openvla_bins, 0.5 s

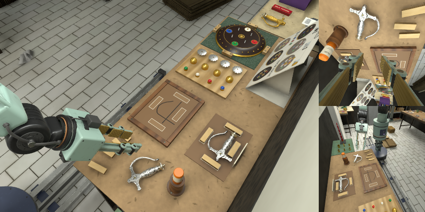R -100 116 786, 58 20 79, -55 -62 56, 50. Base. Camera 1666, 0 -58 -82

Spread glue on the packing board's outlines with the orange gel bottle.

181 185 88 156 181 166 72 128 128 128
